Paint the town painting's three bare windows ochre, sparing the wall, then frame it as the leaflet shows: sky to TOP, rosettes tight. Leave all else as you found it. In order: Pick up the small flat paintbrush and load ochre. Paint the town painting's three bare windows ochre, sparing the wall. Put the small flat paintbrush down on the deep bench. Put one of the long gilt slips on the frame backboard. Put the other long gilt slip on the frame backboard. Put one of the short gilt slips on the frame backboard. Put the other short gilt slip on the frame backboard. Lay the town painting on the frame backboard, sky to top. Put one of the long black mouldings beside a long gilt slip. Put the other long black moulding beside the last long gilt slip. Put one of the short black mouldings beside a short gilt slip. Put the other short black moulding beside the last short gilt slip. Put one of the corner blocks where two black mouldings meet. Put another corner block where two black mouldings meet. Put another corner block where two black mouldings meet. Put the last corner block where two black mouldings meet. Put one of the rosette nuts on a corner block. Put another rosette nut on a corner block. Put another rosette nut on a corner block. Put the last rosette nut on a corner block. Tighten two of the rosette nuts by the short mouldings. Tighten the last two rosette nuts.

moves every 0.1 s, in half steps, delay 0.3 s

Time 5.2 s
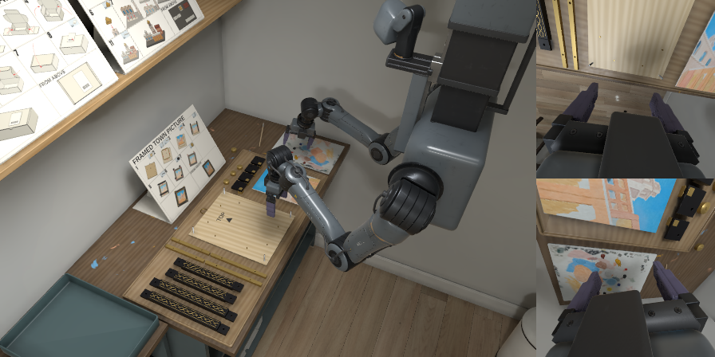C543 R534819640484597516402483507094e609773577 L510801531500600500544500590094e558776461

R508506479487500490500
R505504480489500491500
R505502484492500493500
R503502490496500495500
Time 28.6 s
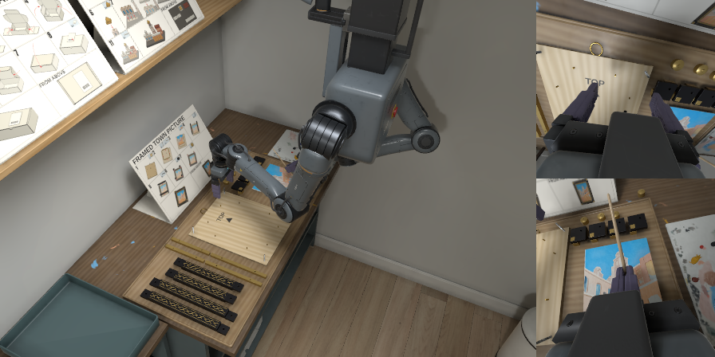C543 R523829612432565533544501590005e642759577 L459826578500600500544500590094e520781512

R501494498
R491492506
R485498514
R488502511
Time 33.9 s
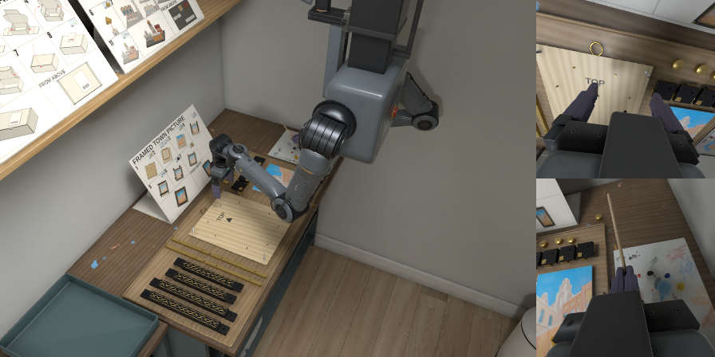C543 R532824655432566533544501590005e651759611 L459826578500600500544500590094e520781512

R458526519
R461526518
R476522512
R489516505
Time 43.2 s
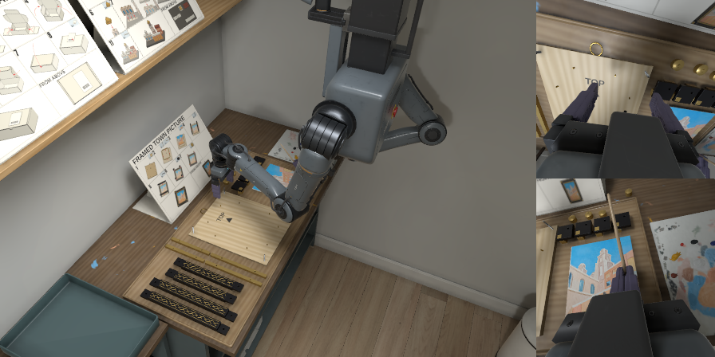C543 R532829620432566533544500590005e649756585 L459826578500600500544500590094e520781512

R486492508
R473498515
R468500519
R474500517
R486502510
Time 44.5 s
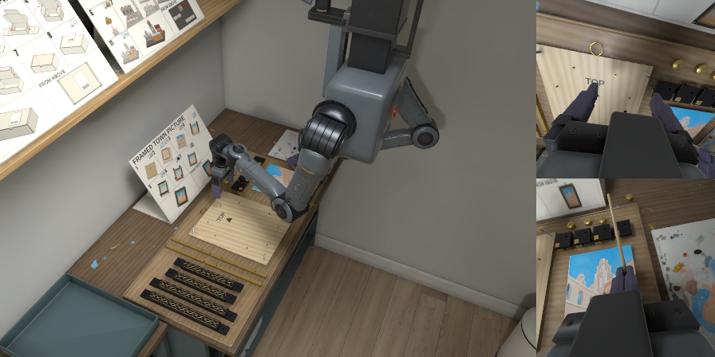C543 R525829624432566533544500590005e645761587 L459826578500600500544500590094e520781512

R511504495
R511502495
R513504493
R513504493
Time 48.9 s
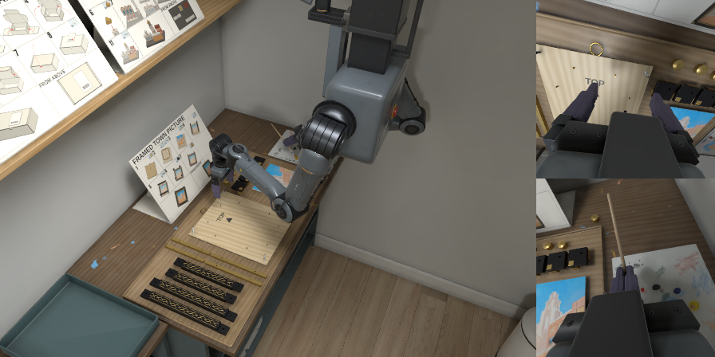C543 R523832660432565533544500590005e642767614 L459826578500600500544500590094e520781512

R505456495
R511452472
R520462443
R527480421
R529498414
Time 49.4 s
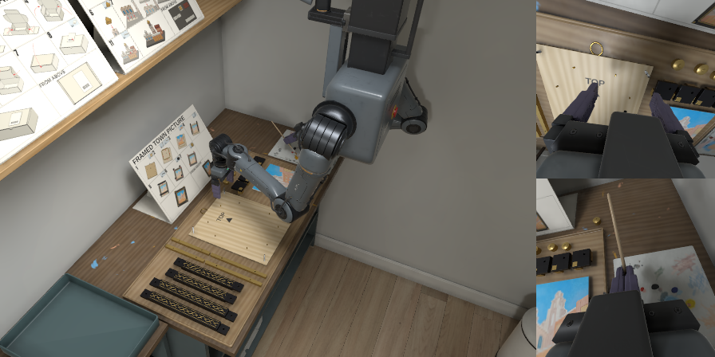C543 R523827659432566533544500590005e643765614 L459826578500600500544500590094e520781512

R531504413
R531504411
R531504411
R530506416
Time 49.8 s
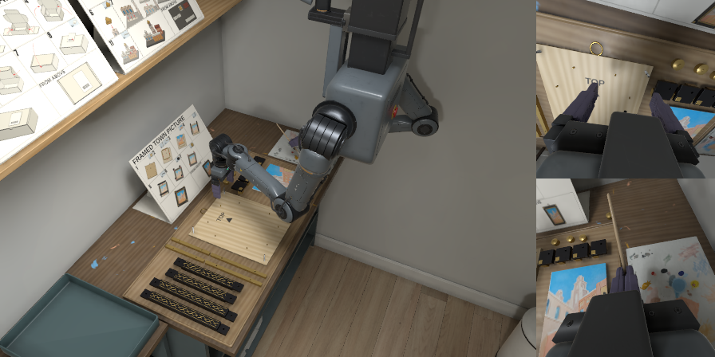C543 R530822641432566533544500590005e651758598 L459826578500600500544500590094e520781512

R525504429
R519504447
R509502473
R504500491
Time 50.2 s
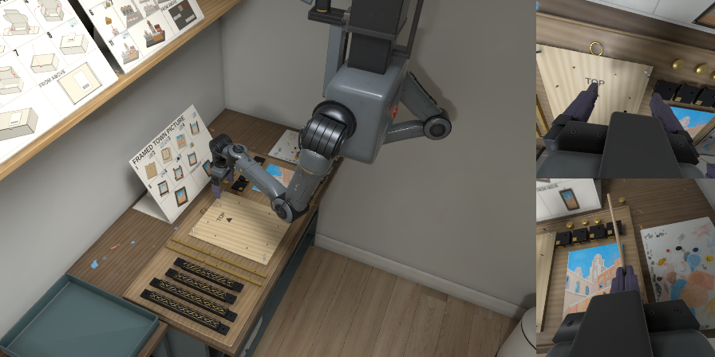C543 R537823622432566533544500590005e655750585 L459826578500600500544500590094e520781512

hold
hold
R484508508
R468514519
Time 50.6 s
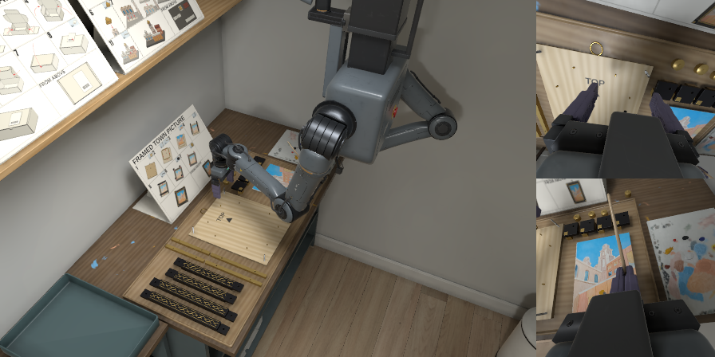C543 R539823617432566533544500590005e656748583 L459826578500600500544500590094e520781512

R456516528
R452518531
R458516528
R466512521
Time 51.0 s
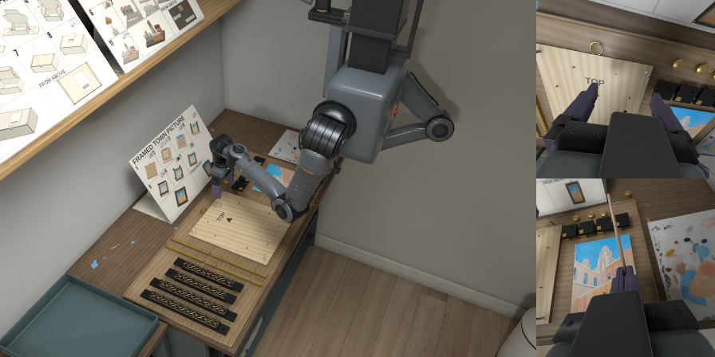C543 R536825619432566533544500590005e653752584 L459826578500600500544500590094e520781512

R482508511
R495508503
R502506499
R502504499
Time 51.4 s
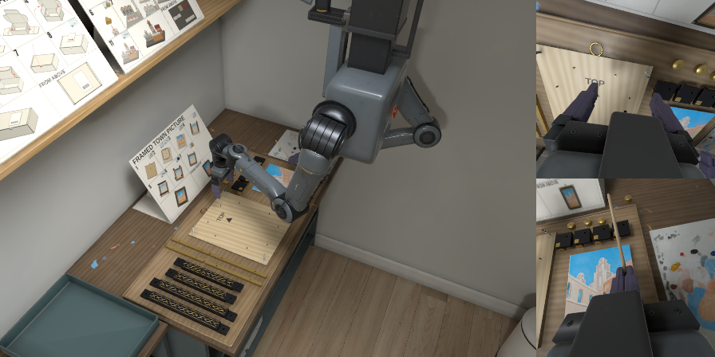C543 R526828625432566533544500590005e646761587 L459826578500600500544500590094e520781512

R505504497
R509504496
R513504493
R514504492
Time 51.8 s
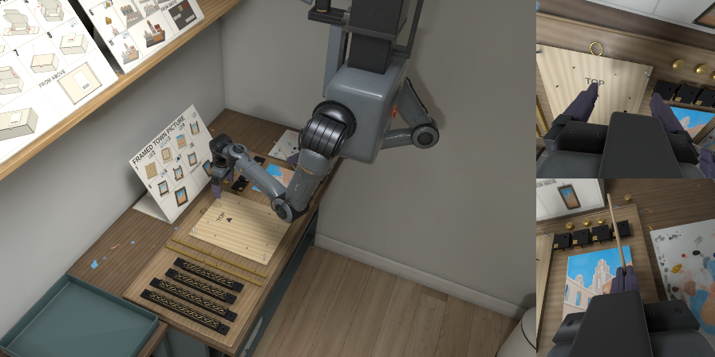C543 R526829625432566533544500590005e645761587 L459826578500600500544500590094e520781512

R514504492
R514504492
R514504492
R515504494
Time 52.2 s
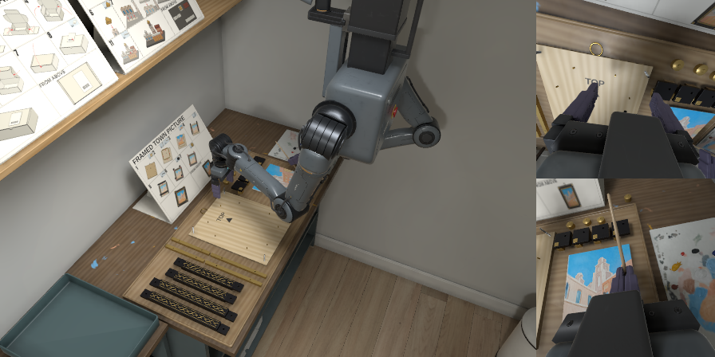C543 R527829624432565533544500590005e646760587 L459826578500600500544500590094e520781512

R515504494
R514504492
R514504492
R514504492
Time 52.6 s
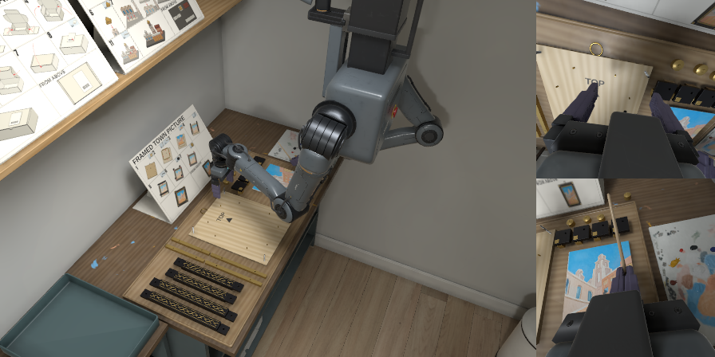C543 R530829623432565533544500590005e648758587 L459826578500600500544500590094e520781512

R514504492
R513504495
R513504495
R513504495
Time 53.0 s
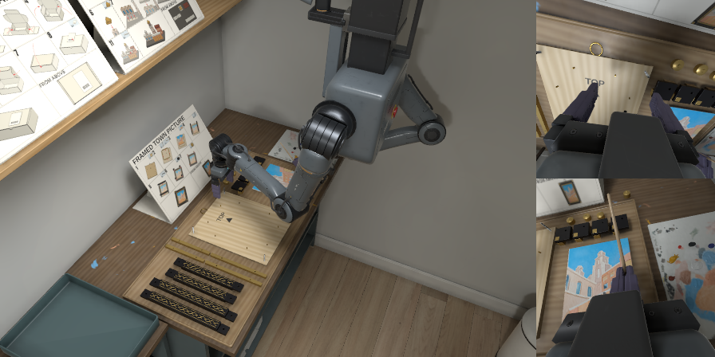C543 R532829622432565533544500590005e650756586 L459826578500600500544500590094e520781512

R511498495
R503494497
R482494509
R464496522
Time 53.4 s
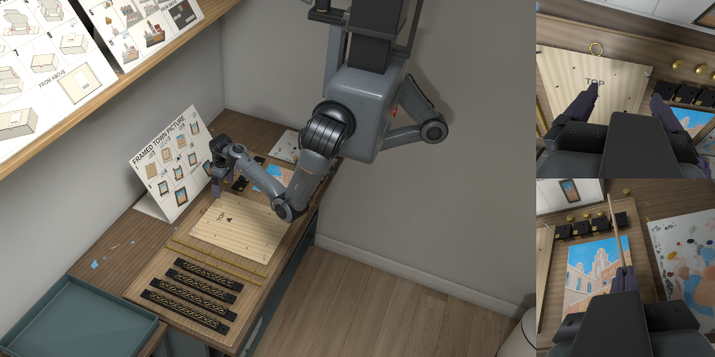C543 R534829621432565533544500590005e652754586 L459826578500600500544500590094e520781512

R459498525
R464500522
R480504511
R493506504
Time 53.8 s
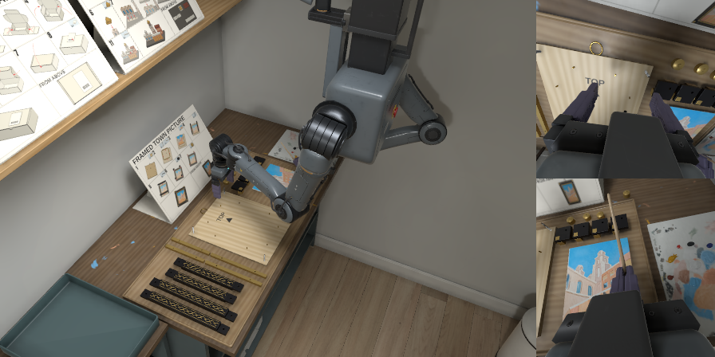C543 R531828623432566533544500590005e649757587 L459826578500600500544500590094e520781512

R500506500
R502504499
R506504498
R509504496
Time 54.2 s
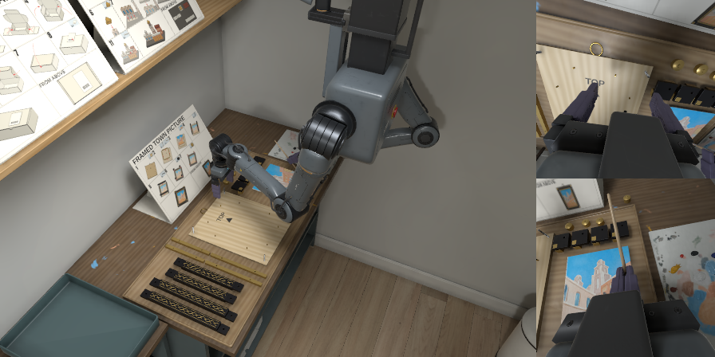C543 R526829626432566533544500590005e645761588 L459826578500600500544500590094e520781512

R513504495
R515504494
R515504494
R514504492
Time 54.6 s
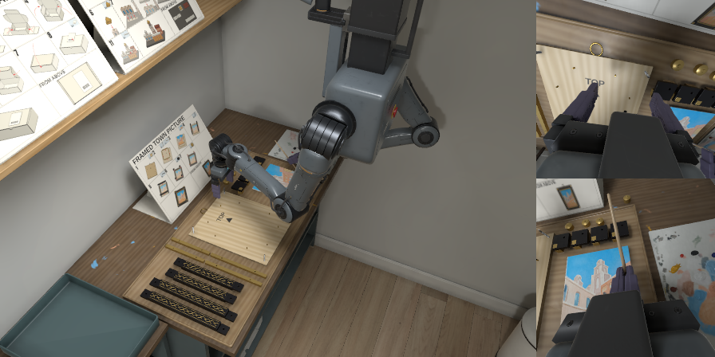C543 R526829626432565533544500590005e646761588 L459826578500600500544500590094e520781512

R514504492
R513504493
R513504495
R515504494
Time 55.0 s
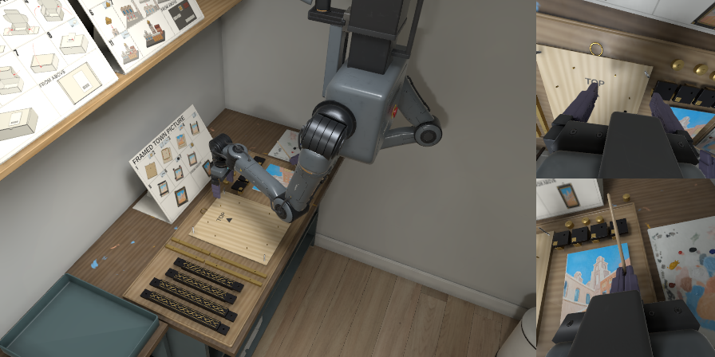C543 R529829625432565533544500590005e647759588 L459826578500600500544500590094e520781512

R514504492
R513504493
R513504493
R514504492
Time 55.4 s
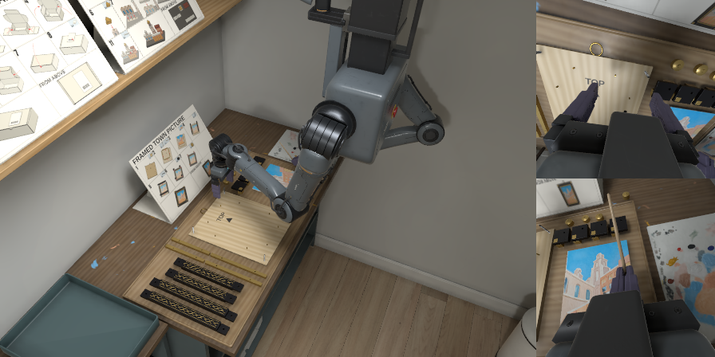C543 R531829624432565533544500590005e649757587 L459826578500600500544500590094e520781512

R514504492
R513504493
R513504493
R514504492
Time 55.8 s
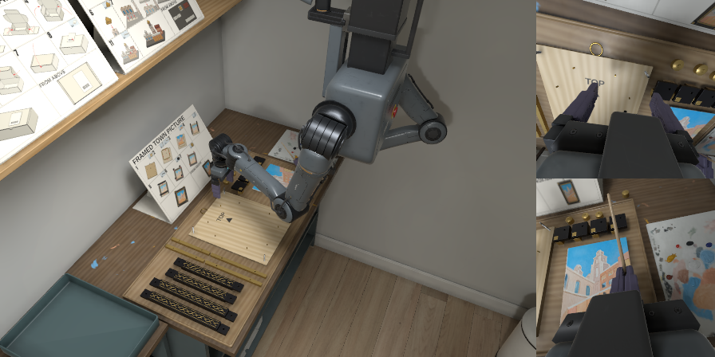C543 R534829623432566533544500590005e651755587 L459826578500600500544500590094e520781512

R514504492
R513504495
hold
R505504497
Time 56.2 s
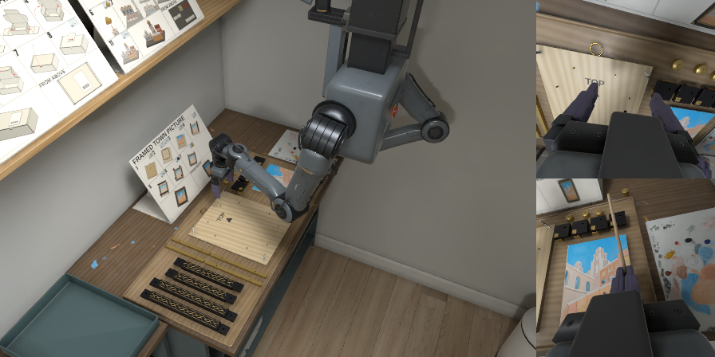C543 R535829622432565533544500590005e652754586 L459826578500600500544500590094e520781512

hold
hold
R504482499
R503460505
R495462535
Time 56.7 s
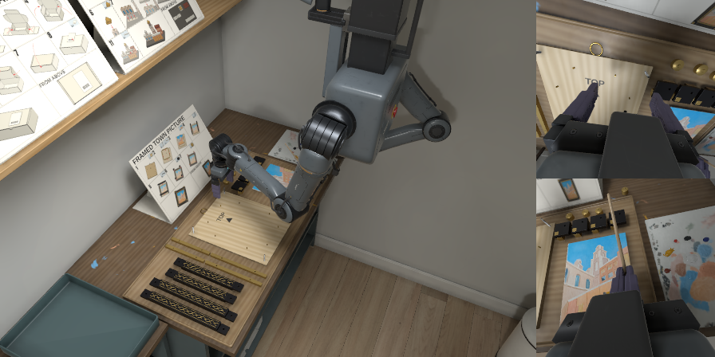C543 R537829621432565533544500590005e653753586 L459826578500600500544500590094e520781512

R489476567
R487490584
R488502588
R488506590
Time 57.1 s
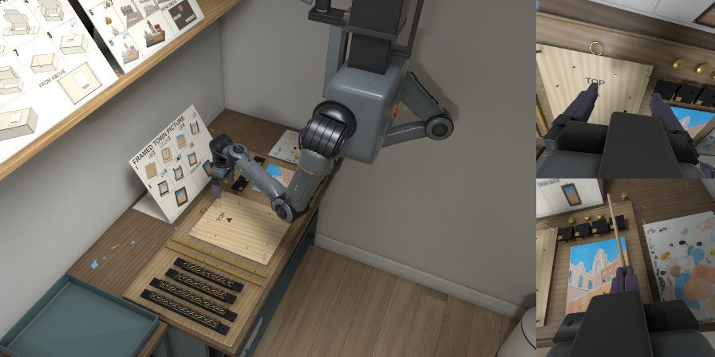C543 R537824624433566533544500590005e655752588 L459826578500600500544500590094e520781512

R489506585
R492504572
R495504553
R496504526
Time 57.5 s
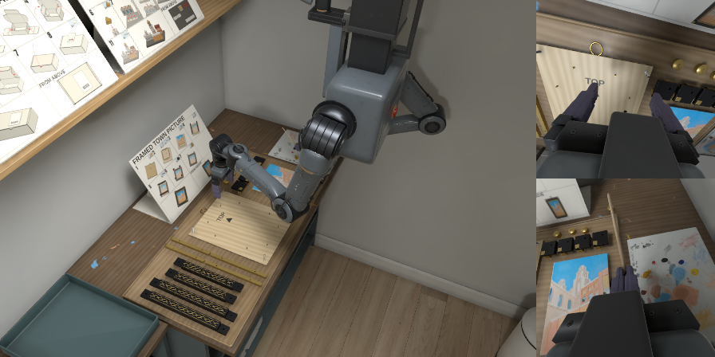C543 R534823643432566533544500590005e653756603 L459826578500600500544500590094e520781512

R498502507
R500500500
hold
R498500501
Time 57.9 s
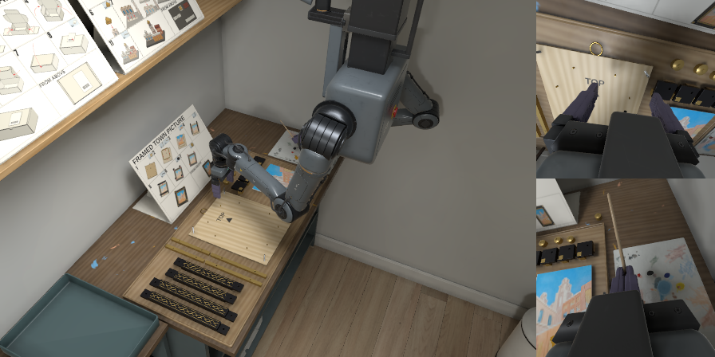C543 R532824655432566533544500590005e652758612 L459826578500600500544500590094e520781512

R483510506
R467522515
R458526519
R462526520
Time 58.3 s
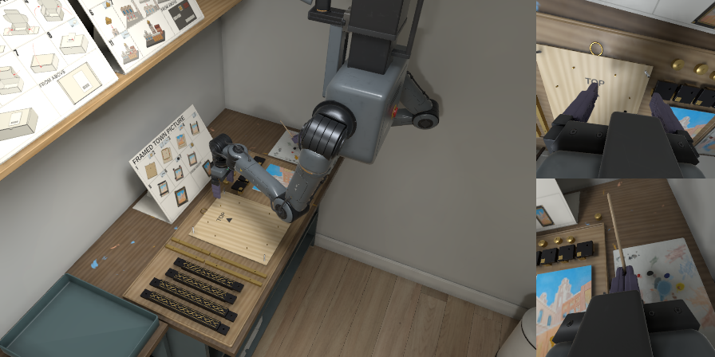C543 R532824655432566533544500590005e651758612 L459826578500600500544500590094e520781512

R476522512
R491516504
R498510501
R500508500
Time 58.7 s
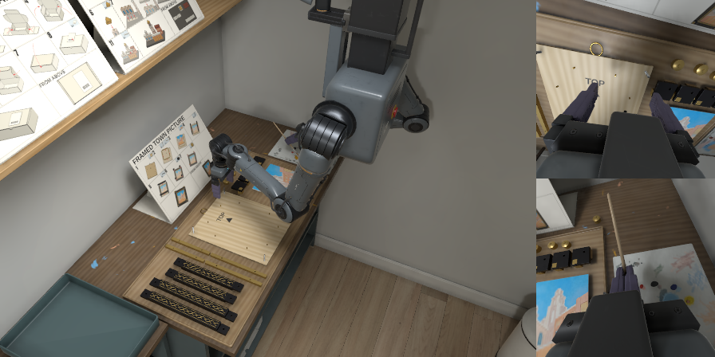C543 R524829659432566533544500590005e644765615 L459826578500600500544500590094e520781512

R502504499
hold
R506504498
hold
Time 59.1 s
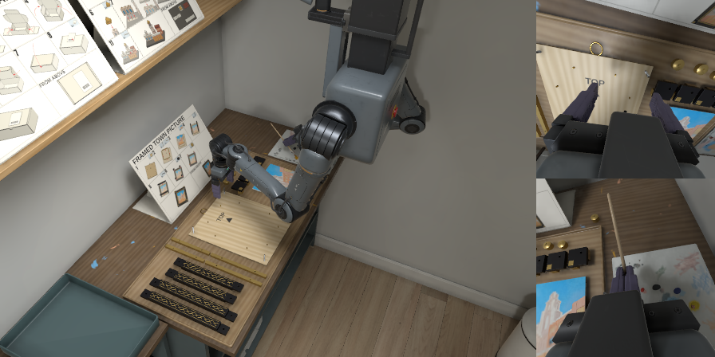C543 R523832660432566533544500590005e642767615 L459826578500600500544500590094e520781512

hold
hold
R504480499
R506456492
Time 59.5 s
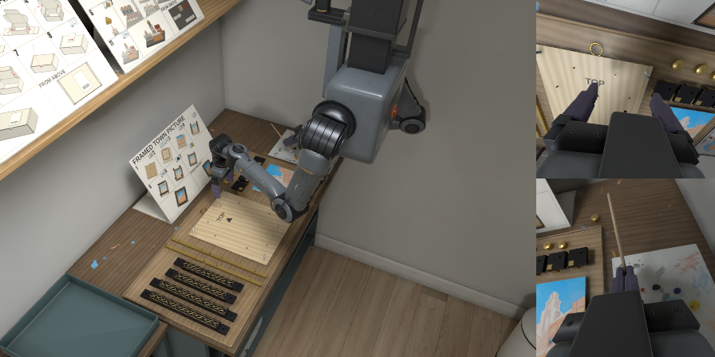C543 R523832660432565533544500590005e642766615 L459826578500600500544500590094e520781512

R511450470
R521462445
R528482424
R529498414
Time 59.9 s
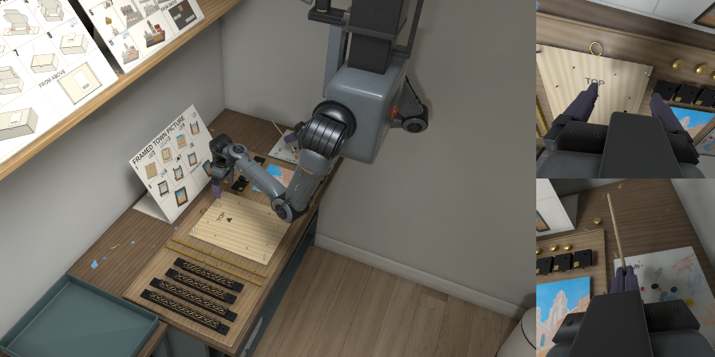C543 R524825658432566533544500590005e644765615 L459826578500600500544500590094e520781512

R530504409
R531504411
R531504413
R529504414
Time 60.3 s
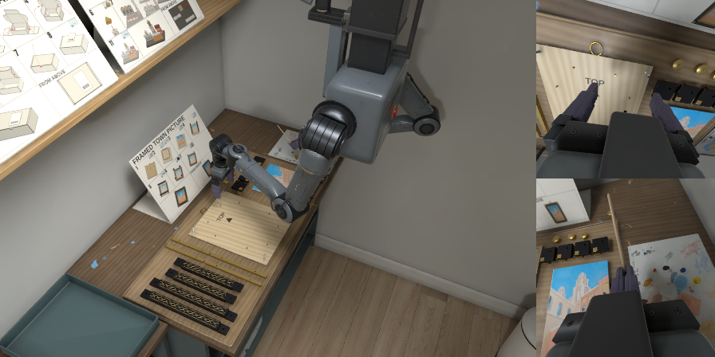C543 R531822638432566533544500590005e652758600 L459826578500600500544500590094e520781512

R524504427
R519504447500502500500
R511502472
hold
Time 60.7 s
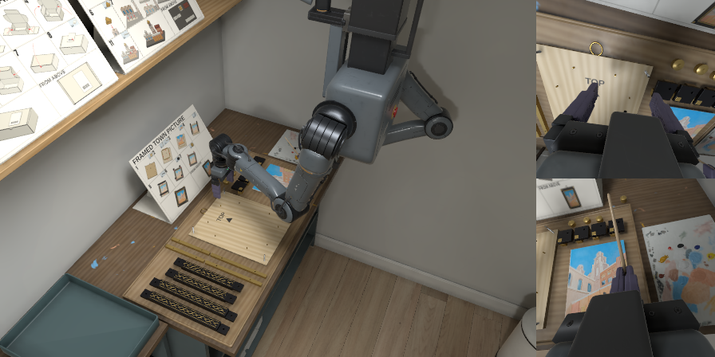C543 R538823620432566533544500590005e655750586 L459826578500600500544500590094e520781512

hold
hold
R486506510
R473512522
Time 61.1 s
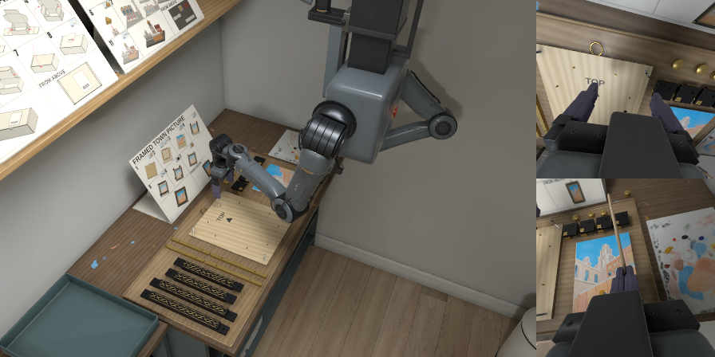C543 R539823617433566534545500589005e656748584 L459826578500600500544500590094e520781512

R461516533
R458518536500498500500
R463516530
R472514526
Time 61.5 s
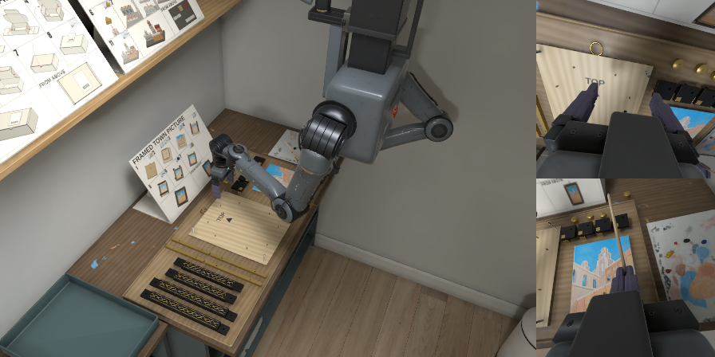C543 R535825620433566534545500589005e654752585 L459826578500600500544500590094e520781512

R485510514
R495506503
R499506498
R501506498
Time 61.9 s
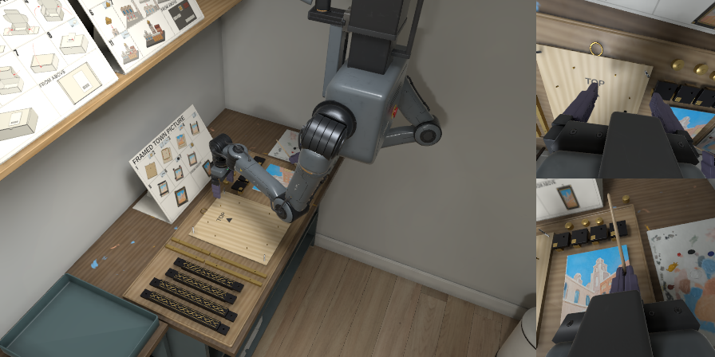C543 R527829626432566533544500590005e647760589 L459826578500600500544500590094e520781512

R506504498
R509504496
R515504494
R517504494
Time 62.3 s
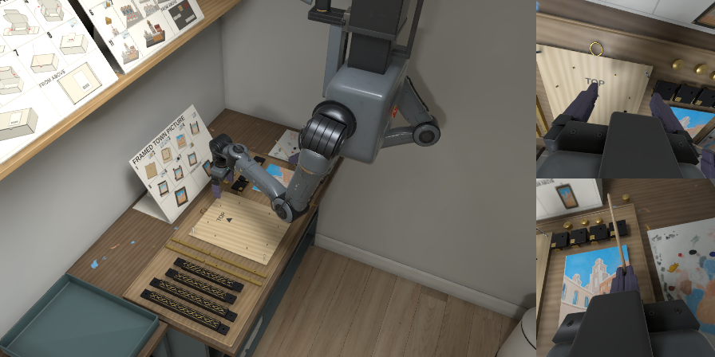C543 R527829626432566533544500590005e646761590 L459826578500600500544500590094e520781512

R515504494
R514504492
R514504492
R514504492
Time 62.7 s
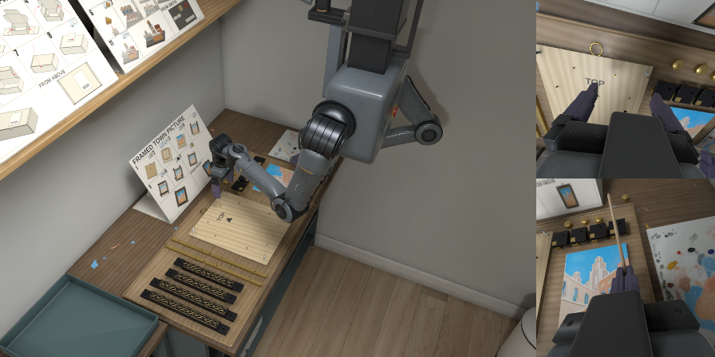C543 R530829626432565533544500590005e648759589 L459826578500600500544500590094e520781512

R514504492
R514504492
R514504492
R513504493
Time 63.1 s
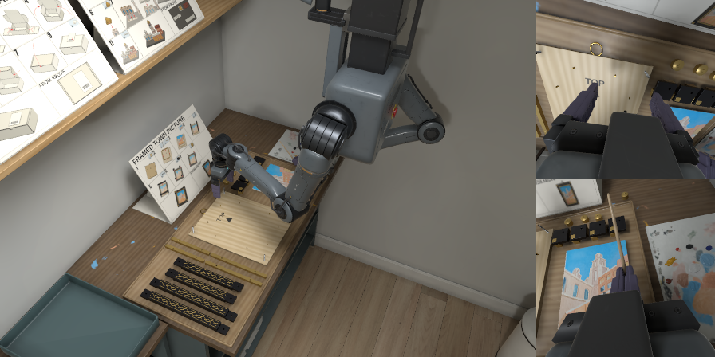C543 R532829625432565533544500590005e650757589 L459826578500600500544500590094e520781512

R513504493
R514504492
R514504492
R514504492498500499500
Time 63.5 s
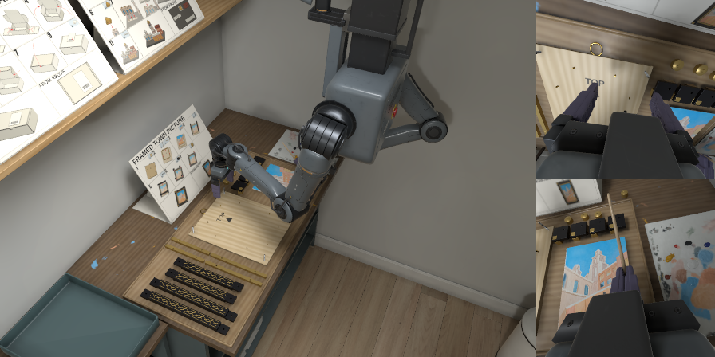C543 R534829623432565533544500590005e651756589 L459826578500600500544500590094e520781512

R514504492
R513504493
R513504493
R514504492
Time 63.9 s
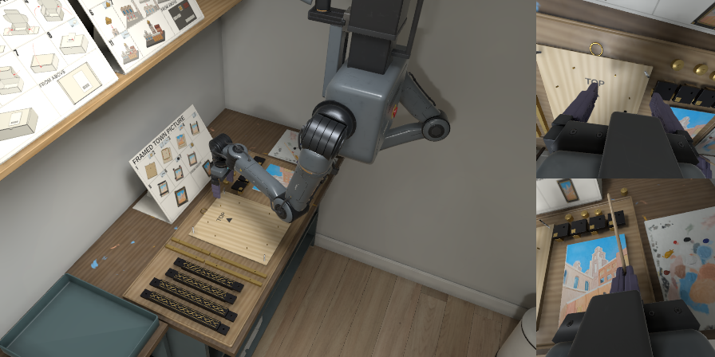C543 R536829622432566533544501590005e653754588 L459826578500600500544500590094e520781512

R514504492
R513502493
R509498496
R502494499
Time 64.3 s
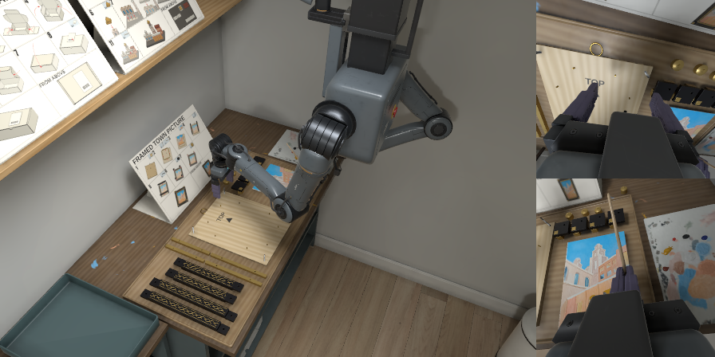C543 R539829621432565533544501590005e654752588 L459826578500600500544500590094e520781512

R478494512
R457496524
R447498528
R455500524
